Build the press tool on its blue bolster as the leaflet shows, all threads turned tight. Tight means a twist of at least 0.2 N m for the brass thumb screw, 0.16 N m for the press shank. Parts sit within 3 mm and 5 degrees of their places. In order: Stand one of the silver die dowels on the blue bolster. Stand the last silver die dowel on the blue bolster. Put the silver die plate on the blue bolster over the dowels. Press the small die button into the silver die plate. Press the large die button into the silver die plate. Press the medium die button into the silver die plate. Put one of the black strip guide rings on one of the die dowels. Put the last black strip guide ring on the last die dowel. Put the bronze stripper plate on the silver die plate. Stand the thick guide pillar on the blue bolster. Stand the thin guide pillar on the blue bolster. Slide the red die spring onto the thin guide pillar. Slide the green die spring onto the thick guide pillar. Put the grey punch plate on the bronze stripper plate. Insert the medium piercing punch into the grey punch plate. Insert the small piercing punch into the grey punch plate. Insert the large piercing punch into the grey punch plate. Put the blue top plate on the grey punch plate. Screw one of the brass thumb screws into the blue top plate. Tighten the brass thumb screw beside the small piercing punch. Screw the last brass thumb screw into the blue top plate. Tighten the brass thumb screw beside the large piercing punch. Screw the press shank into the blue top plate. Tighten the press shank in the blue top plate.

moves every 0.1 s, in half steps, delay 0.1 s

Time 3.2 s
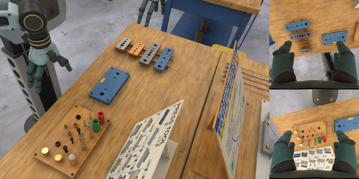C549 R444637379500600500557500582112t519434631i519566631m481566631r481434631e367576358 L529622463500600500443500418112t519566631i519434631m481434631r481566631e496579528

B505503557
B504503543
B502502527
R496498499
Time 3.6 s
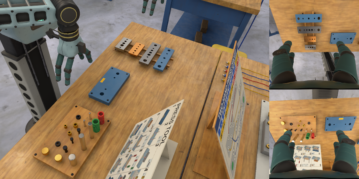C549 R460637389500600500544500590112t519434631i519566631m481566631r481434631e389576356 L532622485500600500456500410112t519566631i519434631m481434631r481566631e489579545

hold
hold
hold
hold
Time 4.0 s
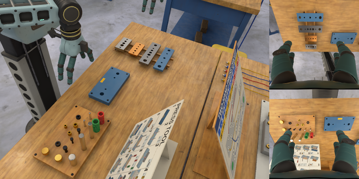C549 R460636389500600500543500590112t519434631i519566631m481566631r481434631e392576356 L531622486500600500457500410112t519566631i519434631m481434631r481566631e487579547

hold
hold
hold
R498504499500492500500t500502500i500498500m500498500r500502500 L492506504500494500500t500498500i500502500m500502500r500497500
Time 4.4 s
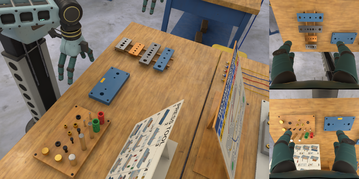C549 R461636389500600500543500590112t519434631i519566631m481566631r481434631e392576356 L532622486500600500457500410112t519566631i519434631m481434631r481566631e488579547

R499510497500482500500t500512500i500488500m500488500r500512500 L487518507500486500500t500488500i500512500m500512500r500488500
R501520496500466500500 L478540516500472500500t500488500i500512500m500512500r500488500
R502530494500450500500t500511500i500489500m500489500r500511500 L468562523500456500500t500489500i500511500m500511500r500489500
R504538495500438500500t500511499i500490499m500490499r500510499 L456586535500440500500t500489500i500511500m500511500r500489500
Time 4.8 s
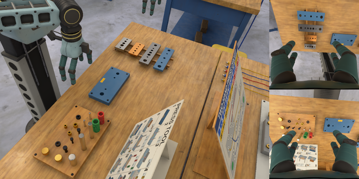C549 R461638389500600500533500594094t519445631i519556632m481556632r481444632e392577355 L530625487500600500465500407094t519555631i519444631m481444631r481556631e487580549

R504540495500430500500t500511500i500489500m500489500r500511500 L448602540500428500500t500489500i500511500m500511500r500489500
R504542493500426500500t500511500i500489500m500489500r500511500 L442612545500420500500t500490500i500511500m500511500r500489500
R504544493501426498500t500512500i500488500m500488500r500512500 L440616544500418500500t500493500i500511500m500511500r500489500e480564565
R504544493501426498500t500512500i500489500m500489500r500511500 L438618544500416500500t500497500i500503500m500503500r500497500e481578561
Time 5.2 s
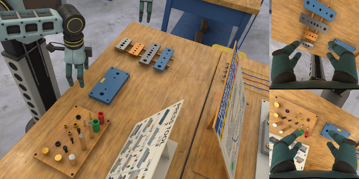C549 R462645388499600500497500600069t519458631i519544631m481544631r481456631e394580354 L523641493500600500502500400070t519543631i519456631m481456631r481544631e485587558

R505544491499426497500t500512500i500489500m500489500r500511500 L438618544499416502500t500492499i500512499m500512499r500488499
R503544490498424499500t500512500i500488500m500488500r500512500 L438618546500414500500t500501500i500499500m500499500r500501500
R502544492498424499500t500512500i500488500m500488500r500512500e512518495 L438618546500414500500t500502500
R502544492500424500500t500512500i500487500m500487500r500513500e510518495 L438618546500414500500r500505500
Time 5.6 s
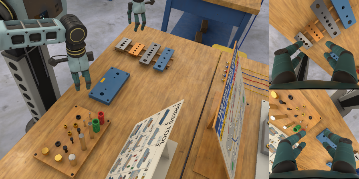C549 R463652386500600500458500591041t519473631i519531632m481531632r481469632e395584352 L514660500500600500545500411060t519539631i519463631m481463631r481537631e481598568

R504544493501426498500t500506500i500488500m500488500r500512500e512518495 L438616544500416500500e458564541
R505544491501426498500t500505500i500494500m500494500r500506500e512520495 L443608541500422500500
R505544491501426498500i500498499m500498499r500502499e512520495 L449594537500432500500
R503544490500424500500t500508498i500491497m500491497r500509497 L461572530500448500500
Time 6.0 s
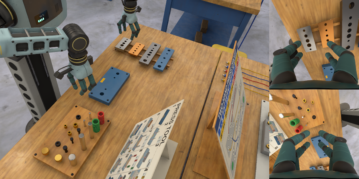C549 R464658386500600500429500571021t519482631i519519632m481519632r481481632e397587351 L506676505500600500576500435066t519541631i519459632m481459632r481541631e475608574

R502544492500424500500t500501500i500497500m500497500r500503500 L471550520500464500500
R502544492498424499500t500499500 L482530511500478500500
R504544493499426497500i500502501m500502501r500498501 L490518505
R505544491501426498500 L497510503
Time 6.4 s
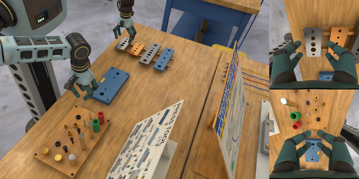C549 R465666384499600500405499532015t519485631i519516631m481516631r481484631e399590351 L501686509500600500590500456066t519541631i519459632m481459632r481541631e471612577

R505544491501426498500t500499500 L497506501
R505544491501424498500
R504544493501424498500e513516500
R502544492498426499500
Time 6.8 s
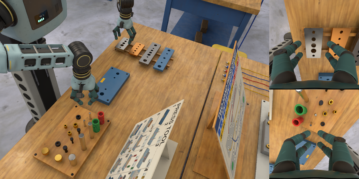C549 R466673383500600500400500493017t519483631i519517631m481517631r481483631e400594350 L500687509500600500590500457066t519541631i519459632m481459632r481541631e471612577

R502540492498430499500
R502534494498442499500
R501524496501458498500
R501518498501474498500
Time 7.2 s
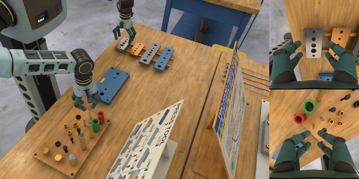C549 R467679382500600500409500458017t519483631i519517631m481517631r481483631e402596350 L500687509500600500590500457066t519541631i519459632m481459632r481541631e471612577

R499512497
R498508499
hold
R498502499
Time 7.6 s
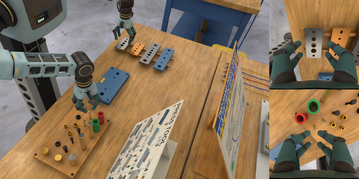C549 R467681381500600500413500451017t519483631i519517631m481517631r481483631e403598350 L500687509500600500590500457066t519541631i519459632m481459632r481541631e471612577

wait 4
R496498501 L496498501
hold
hold
hold
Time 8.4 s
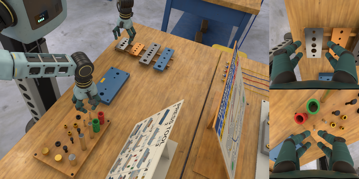C549 R467681381500600500413500451017t519483631i519517631m481517631r481483631e403598350 L500687509500600500590500457066t519541631i519459632m481459632r481541631e471612577

hold
R498512499
R496524501
R496540501
R497550501
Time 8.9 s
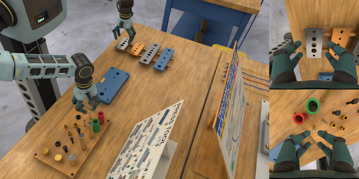C549 R467683381500600500413500451017t519483631i519517631m481517631r481483631e403598350 L500687510500600500590500457066t519541631i519459632m481459632r481541631e471612577

R498548499e511530499
R498538499500500500500t500505500i500495500m500495500r500505500e507532498
Re504520499
R496510499t500505500i500495500m500495500r500505500
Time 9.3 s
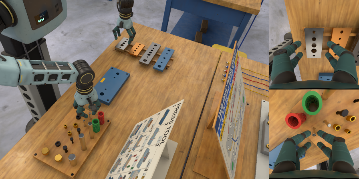C549 R467690381500600500413500451016t519484631i519516631m481516631r481484631e405602350 L500687510500600500590500457066t519541631i519459632m481459632r481541631e471612577

Rt500505500i500495500m500495500r500505500
Rt500505500i500495500m500495500r500505500
Rt500501500i500499500m500495500r500505500
Rt500499500m500495500r500505500
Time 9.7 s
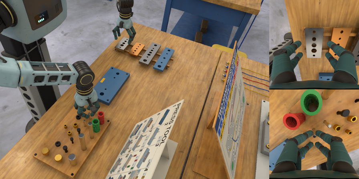C549 R466691381500600500413500451005t519490632i519511632m481509631r481491631e405603350 L500687510500600500590500457066t519541631i519459632m481459632r481541631e471612578

Rt500503499i500495498m500498499r500502499
Rt500507497i500490496m500494496r500506496
Rt500508497i500490496m500493496r500507496
Ri500490496
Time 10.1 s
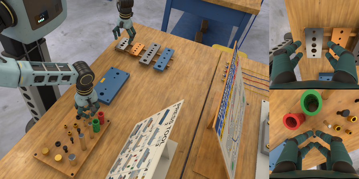C549 R466691381500600500413500451004t519490631i519511631m481507631r481493631e405603350 L500687509500600500590500457066t519541631i519459632m481459632r481541631e471612577

hold
R497498501
R497488501
R499476502
R501454504
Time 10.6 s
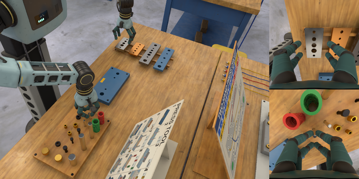C549 R466691381500600500413500451003t519491631i519511631m481506630r481494630e405603350 L500687509500600500590500457066t519541631i519459632m481459632r481541631e471612578

R503440511
R510446535500502500500
R520462563
R532482594
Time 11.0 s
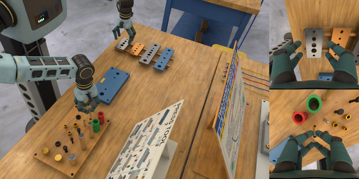C549 R467683383500600500413500451003t519491631i519511631m481506630r481494630e404600350 L500687509500600500590500457066t519541631i519459632m481459632r481541631e471612578

R540494615500502500500
R545500631
R545504638500502500500e607498568
R547504640e605498579
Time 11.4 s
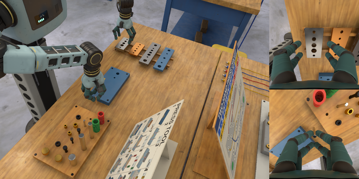C549 R473681398500600499412499452003t519491631i519511631m481506630r481494630e416599356 L500687509500600500590500457066t519541631i519459632m481459632r481541631e471612577

R545504639503502499500
R547504640503504499500
R545504638
R543504633
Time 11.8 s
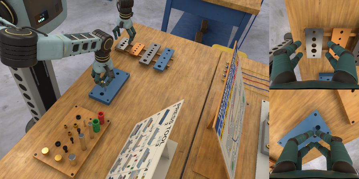C549 R480682420499600499412499453003t519491631i519511631m481506630r481494630e431599368 L500687510500600500590500457066t519541631i519459632m481459632r481541631e471612577

R540504621
R531502597
R521502569501502498500
R511504539
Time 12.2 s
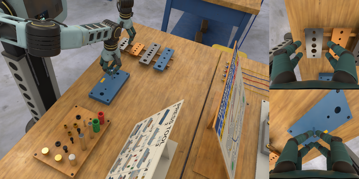C549 R486683437499600499411499454003t519491631i519511631m481506630r481494630e442602383 L500687510500600500590500457066t519541631i519459632m481459632r481541631e471612577

R505508518
R501508504
R497508501
R498506499501500498500
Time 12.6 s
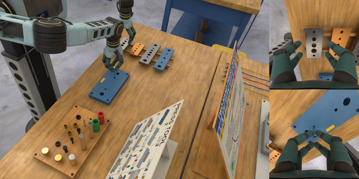C549 R488684444499600500411499455003t519491631i519511631m481506630r481494630e444604387 L500687510500600500590500457066t519541631i519459632m481459632r481541631e471612577

R498504499
hold
R496502499
hold
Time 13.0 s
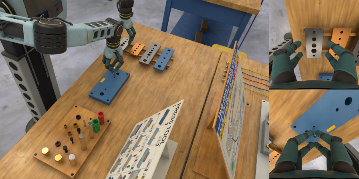C549 R489685444500600500411500455003t519491631i519511631m481506630r481494630e444604387 L500687510500600500590500457066t519541631i519459632m481459632r481541631e471612577

hold
hold
R498500499501500504500
R499502497500500506500
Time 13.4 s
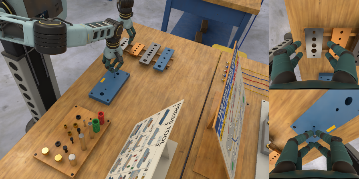C549 R488685444500600500411500455003t519491631i519511631m481506630r481494630e444604387 L500687510500600500590500457066t519541631i519459632m481459632r481541631e471612577

R501504498501500509500
R501506498
R498508499
hold
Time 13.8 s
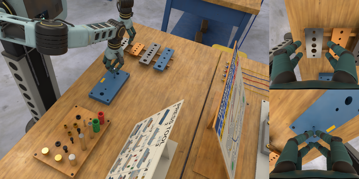C549 R489686444496600500411496455003t519491631i519511631m481506630r481494630e445606388 L500687510500600500590500457066t519541631i519459632m481459632r481541631e471612577

R496506499
hold
hold
R498502499
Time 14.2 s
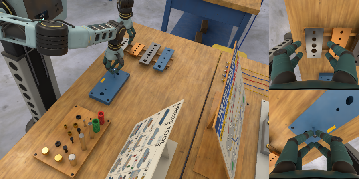C549 R489687444495600500411496455003t519491631i519511631m481506630r481494630e445606388 L500687510500600500590500457066t519541631i519459632m481459632r481541631e471612577

hold
hold
hold
R496506499
R496516499
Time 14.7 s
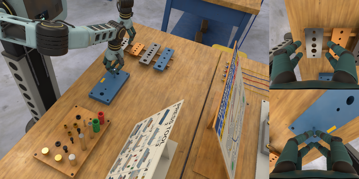C549 R489687444496600500411496455003t519491631i519511631m481506630r481494630e445606388 L500687510500600500590500457066t519541631i519459632m481459632r481541631e471612577

R496520499
R498520499t500504499i500492497m500496498r500504498
Rt500501499i500497499m500499499r500501499
Rt500499500i500501500m500501500r500499500
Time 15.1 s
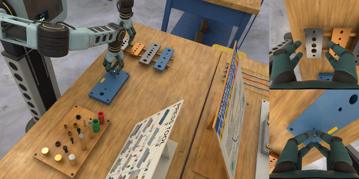C549 R489690444495600500411496455004t519491631i519511631m481506630r481494630e445608389 L500687510500600500590500457066t519541631i519459632m481459632r481541631e471612577

Rt500497500i500503500m500503500r500497500
R496498499t500495500i500505500m500505500r500495500
R496488499t500493500i500507500m500508501r500492501
R496472499t500496500i500504500
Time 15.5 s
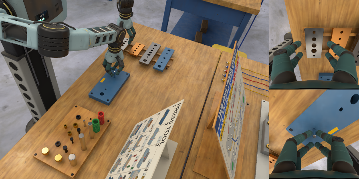C549 R489691444496600500411496455009t519488631i519513632m481509630r481491630e445608389 L500687510500600500590500457066t519541631i519459632m481459632r481541631e471612577

R495448494
R492430485m500503500r500497500
R483434461500496500500
R473448433500494500500i500499500
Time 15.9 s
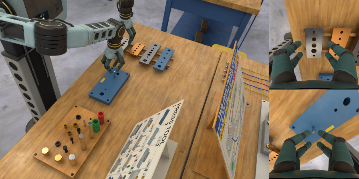C549 R488683443496600500411497455018t519484631i519517632m481516631r481484631e444605387 L500687510500600500590500457066t519541631i519459632m481459632r481541631e471612577

R461470404500492500500e452470425
R452486385501490498500
R447498373501488498500
R445502366500488500500
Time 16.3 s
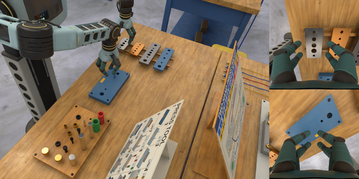C549 R483678429497600500413498451017t519484631i519516632m481516631r481484631e438600376 L500687510500600500590500457066t519541631i519459632m481459632r481541631e471612577

R446504364500488500500
R444504363500488500500
R444504363499488497500
R442504363499488497500
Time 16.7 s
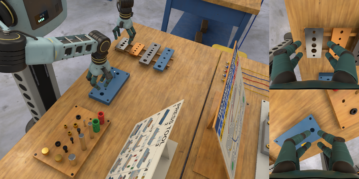C549 R476679408498600501416499445017t519484631i519516632m481517631r481483631e424599361 L500687510500600500590500457066t519541631i519459632m481459632r481541631e471612578

R444504363499488497500e394504444
R443506365498488499500e393506452
R447506373498488499500e402506464
R450504384498490499500
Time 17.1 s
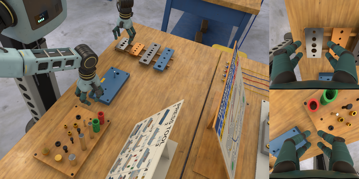C549 R468679387500600501420500440017t519484631i519516632m481517631r481483631e407600351 L500687510500600500590500457066t519541631i519459632m481459632r481541631e471612578

R459504408500492500500
R471502432
R483506461
R491506481
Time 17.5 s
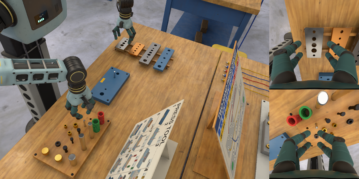C549 R462680373500600501422501437017t519484631i519516632m481517631r481483631e394601347 L500687509500600500590500457066t519541631i519459632m481459632r481541631e471612577

R496506492
R497504497498498499500
hold
hold
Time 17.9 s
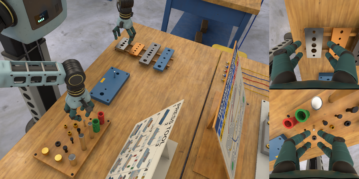C549 R462681372500600500423500436017t519484631i519516632m481517631r481483631e393602347 L500687509500600500590500457066t519541631i519459632m481459632r481541631e471612577

R497500501500500500500
hold
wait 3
R497510501
R499522502
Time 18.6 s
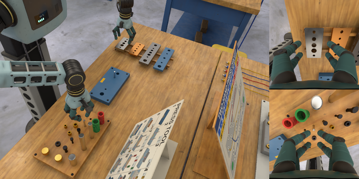C549 R461681372500600500423500436017t519484631i519516632m481517631r481483631e393602347 L500687509500600500590500457066t519541631i519459632m481459632r481541631e471612577

R499540502
R500550500
R498548499
R498538499t500505499i500494499m500496500r500504500
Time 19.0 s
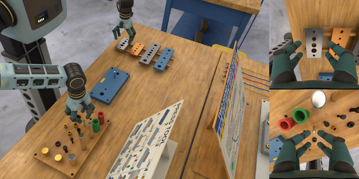C549 R462686372499600500423500436017t519484631i519516632m481517631r481483631e395604347 L500687509500600500590500457066t519541631i519459632m481459632r481541631e471612577

Rt500505499
R497512501t500505500i500494500m500496500r500504500
R497504501t500504500i500495500m500496500r500504500
Rt500504500i500495500m500496500r500504500
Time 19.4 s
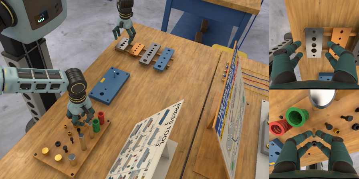C549 R462691372500600500423500436007t519488631i519511631m481513631r481487631e396605347 L500687509500600500590500457066t519541631i519459632m481459632r481541631e471612577

Rt500499500i500500499m500496500r500504500
Ri500500499m500496500r500504500
Rm500496500r500504500
Rm500496500r500504500
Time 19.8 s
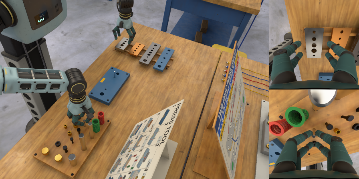C549 R462691372500600500423500436007t519488631i519511631m481509631r481491631e396605347 L500687509500600500590500457066t519541631i519459632m481459632r481541631e471612577

Rt500503499i500496499m500498499r500502499
Rt500506498i500491497m500493497r500507497
Rt500506498m500493496r500507496
R498498499
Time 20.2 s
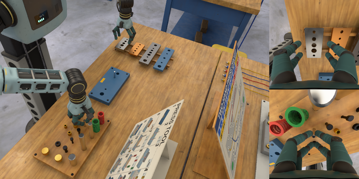C549 R462691372500600500423500436004t519489631i519509631m481506631r481494631e396606347 L500687509500600500590500457066t519541631i519459632m481459632r481541631e471612577

R498488499
R497476501
R499456504
R502442513
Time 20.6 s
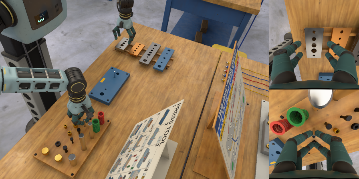C549 R462689372500600500423500436004t519489631i519509631m481506630r481494630e395605347 L500687509500600500590500457066t519541631i519459632m481459632r481541631e471612577

R510444535
R518460562e538476512
R528480592
R535494616
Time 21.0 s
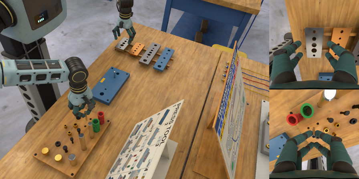C549 R463682377500600500423500436004t519489631i519509631m481506630r481494630e396602347 L500687509500600500590500457066t519541631i519459632m481459632r481541631e471612577

R540502629
R542504636
R543506639
R543506639e609498567
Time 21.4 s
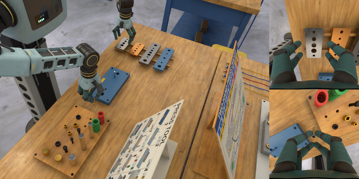C549 R470682397499600500423499436004t519489631i519509631m481506630r481494630e410600353 L500687509500600500590500457066t519541631i519459632m481459632r481541631e471612577

R538506633501502498500
R536504622
R527504596
R518502570
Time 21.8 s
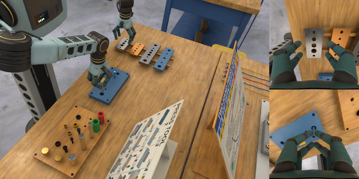C549 R476683417499600499422499437004t519489631i519509631m481506630r481494630e426600363 L500687510500600500590500457066t519541631i519459632m481459632r481541631e471612577

R511504539503500499500
R505508518
R500510506
R497508501
